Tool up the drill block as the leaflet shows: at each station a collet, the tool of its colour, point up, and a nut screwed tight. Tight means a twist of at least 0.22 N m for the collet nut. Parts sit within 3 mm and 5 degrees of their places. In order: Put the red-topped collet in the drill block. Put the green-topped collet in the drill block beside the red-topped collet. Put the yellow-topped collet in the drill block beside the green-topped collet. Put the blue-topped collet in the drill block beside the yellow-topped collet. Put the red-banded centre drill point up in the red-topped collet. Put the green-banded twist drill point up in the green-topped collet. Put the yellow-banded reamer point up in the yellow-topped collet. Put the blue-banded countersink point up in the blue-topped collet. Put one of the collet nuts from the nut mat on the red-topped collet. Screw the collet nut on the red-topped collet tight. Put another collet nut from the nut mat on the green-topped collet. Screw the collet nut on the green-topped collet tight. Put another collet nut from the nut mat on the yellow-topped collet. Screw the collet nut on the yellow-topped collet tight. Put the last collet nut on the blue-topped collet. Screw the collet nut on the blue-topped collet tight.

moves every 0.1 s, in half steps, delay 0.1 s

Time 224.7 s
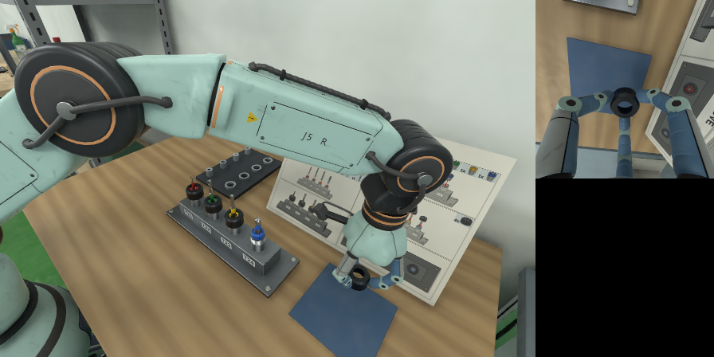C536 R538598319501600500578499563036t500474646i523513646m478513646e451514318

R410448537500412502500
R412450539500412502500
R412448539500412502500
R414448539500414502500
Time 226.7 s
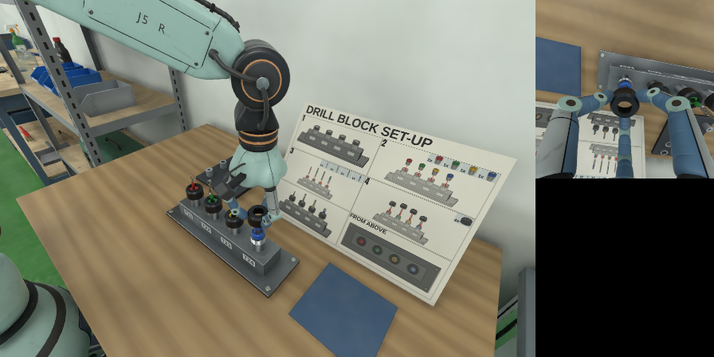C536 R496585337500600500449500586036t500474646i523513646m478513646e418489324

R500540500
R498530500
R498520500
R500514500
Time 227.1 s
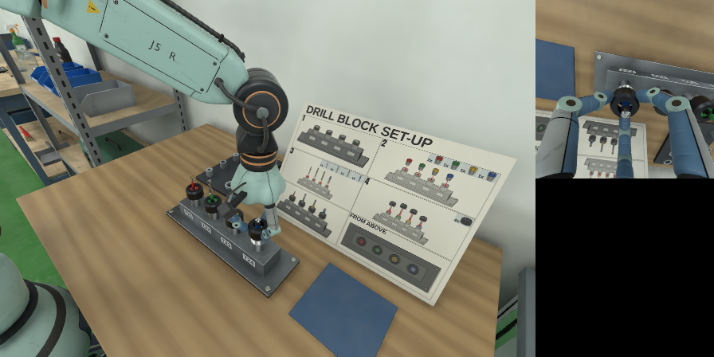C536 R496592337500600500449500586036t500474646i523513646m478513646e420490325

R500510500500502500500
R500508500500512500500
R500506500500522500500
R500504500500530500500
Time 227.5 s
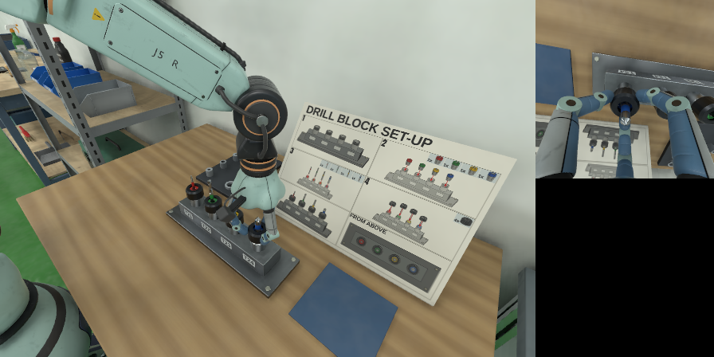C536 R496594337500600500456500590036t500474646i523513646m478513646e421491325

R500504500500536500500
R500502500500538500500i483490492m513490494
R500502500500534500500
R500502500500522500500
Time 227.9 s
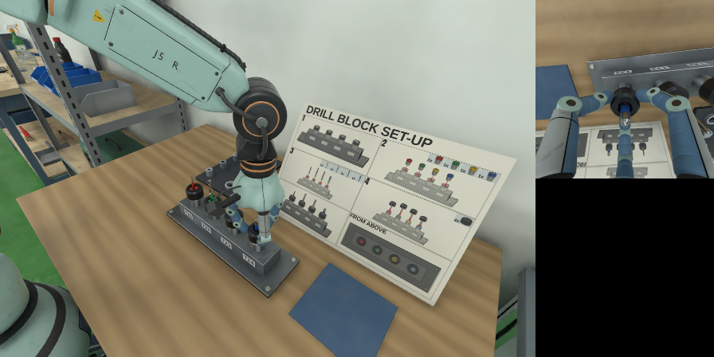C536 R496594337500600500481500598036t500474646i523513646m478513646e421491325

hold
hold
Rt500510496i488492494m510492495
R500498500t500503499i496497499m504497499
R500496500t500499500i501501500m499501500
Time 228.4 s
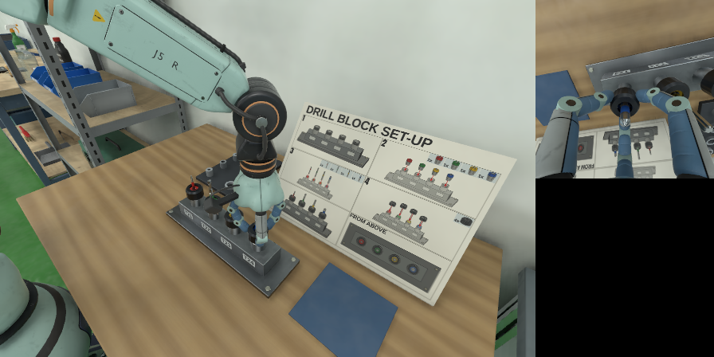C536 R496594337500600500484500599037t500474646i524513646m478513646e421491325

R502492500t500497500i503502500m497502500
R502484500t500497500
R500478500t500501500i498499500m501500500
R500478500
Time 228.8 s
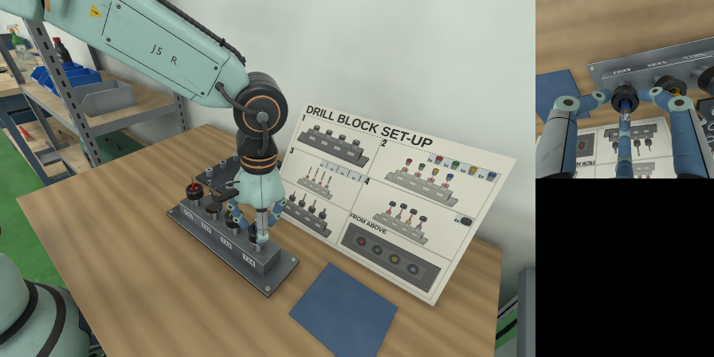C536 R497591337500600500484500599042t500471646i526515646m475514646e420490325

R500482500500494500500i498499500m502499500
R500488500500462500500t500504500i497499500m502498500
R500492500500430500500t500511500i490495500m509494500
R500496500500414500500t500511500
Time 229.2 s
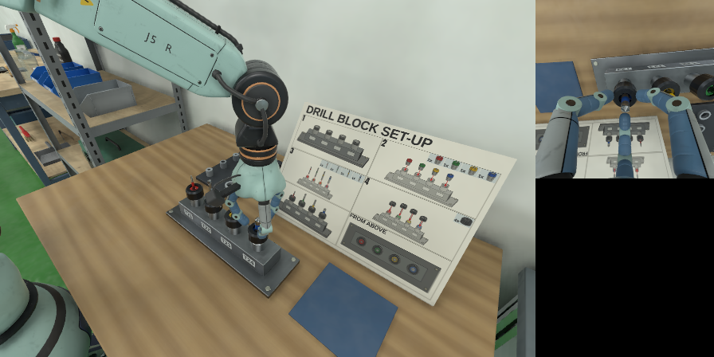C536 R496588337500600500459500591032t500477646i521513646m479512646e419489324

R500500500502412500500t500501500i499499500m501500500
R500502500502410500500t500501500i499499500m501500500
R500504500500412500500t500501500i499499500m501500500
R500504500500412500500
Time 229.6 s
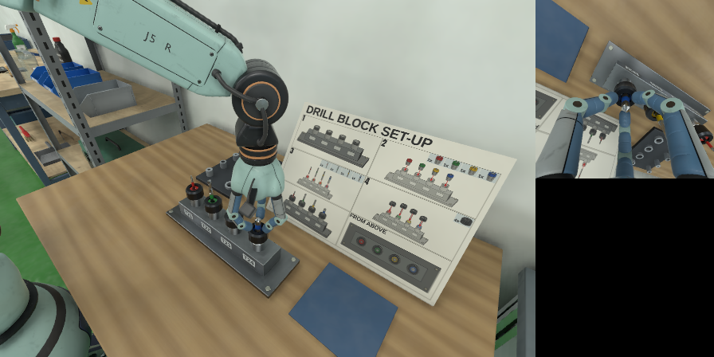C536 R496588337500600500411500546022t500482646i517510647m483510646e419489324

R500504500500416500500
R500502500500448500500
hold
hold
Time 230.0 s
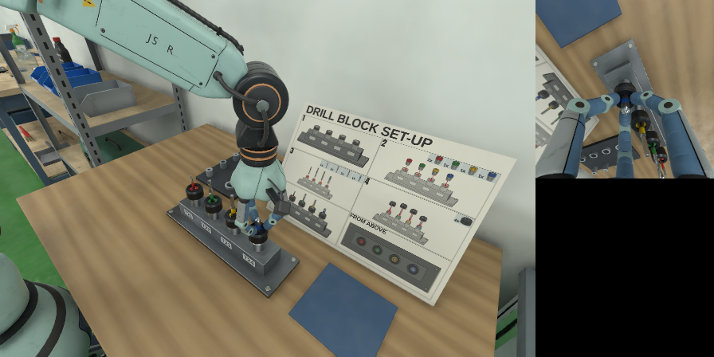C536 R496589337500600500400500508019t500483646i515509646m485509646e419490324

hold
R500508500
R500514500500508500500
R500510500500550500500
R500510500500594500500m500499501
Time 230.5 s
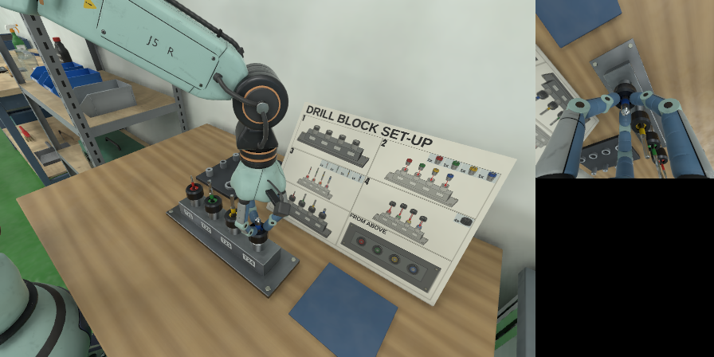C536 R496590337500600500401500515018t500483646i515507646m485509646e419490324

R502508500500616500500
R502508500498622500500m499499501
R502510500498622500500m499499501
R500510500498622500500i500502501
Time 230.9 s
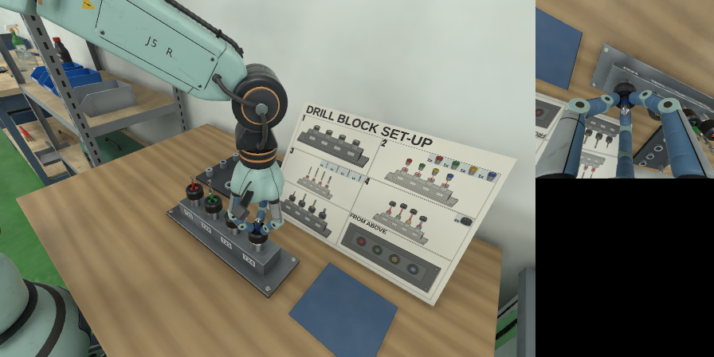C536 R496590337500600500445500584017t500483646i515507646m486509646e419490324

R500508500498624500500
R500508500500622500500i500503502m498499502
R500510500500622502500i500504502m497499502
R500510500500622502500
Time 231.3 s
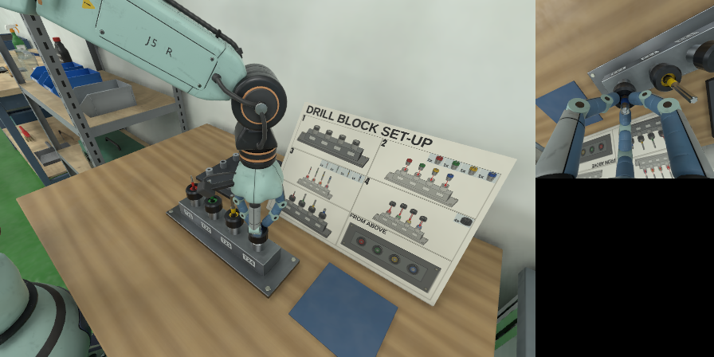C536 R496590337501600500532499595016t500483647i514507646m487509646e419490324

R500510500498620502500i501505502
R500510500498622502500m496500502
R500510500498622502500i502505502
R500510500500622500500i503504502
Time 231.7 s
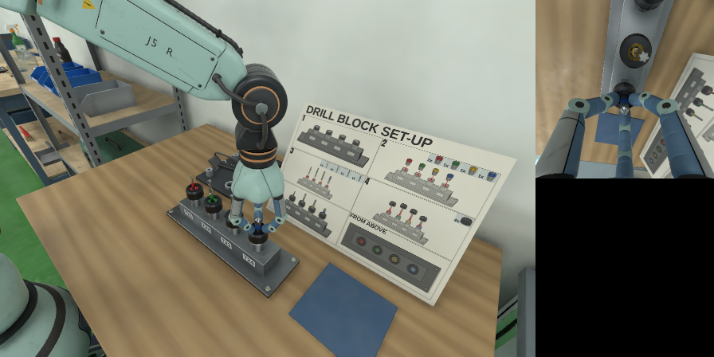C536 R497590337500600500594500535016t500482647i513508646m486508646e419490324

R500510500500624500500i504504502
R500510500500622502500i504504502m496500502
R500510500500624502500
R500510502500624502500i505504503
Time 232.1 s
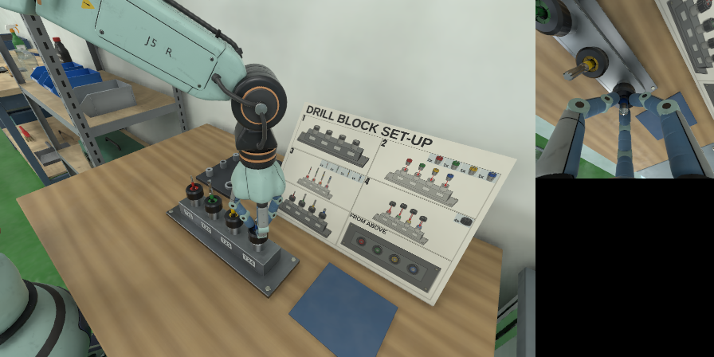C536 R497590337500600500585500448017t500483647i513509646m486508646e419490324

R500510502500622500500m496500503
R500510502500622500500i506503503m496500503
R500510502500622500500m496500502
R500512502500624502500i506502502
